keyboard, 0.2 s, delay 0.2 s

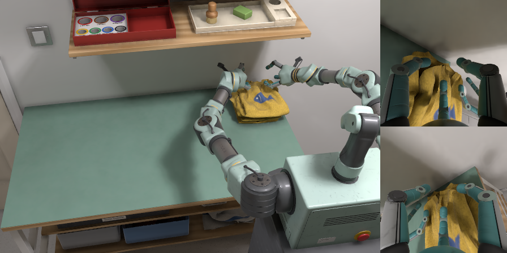R 380 1084 1438, -53 52 67, 32 85 -41, 60, tips 0 -38 146, 33 19 147, -33 19 147. L 240 1084 1420, 31 52 79, 19 -85 48, 59, tips 0 38 147, 32 -19 146, -32 -19 147. Base. Camera 1993, 1 70 71, 100 -1 0

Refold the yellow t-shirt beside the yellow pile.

R> f6 L> f5 s1
